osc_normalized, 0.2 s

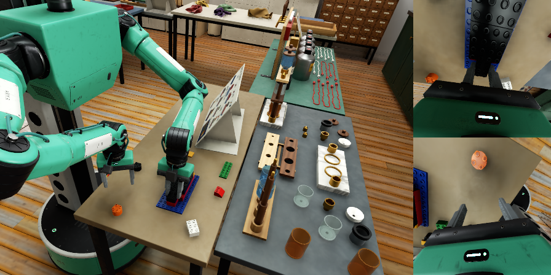R 337 -171 773, 0 -1 -100, -80 -60 0, 77. L 527 -126 767, 2 -19 -98, 100 10 0, 30. Base. Camera 824 -684 1475, -27 76 -59, 92 38 8

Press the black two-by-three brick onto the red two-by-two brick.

[0.000, 0.000, 0.000, 0.000, 0.000, 0.000, -0.41, 0.000, -0.006, 0.007, -0.004, -0.003, 0.000, 0.17, 0.000, 0.000, 0.000]
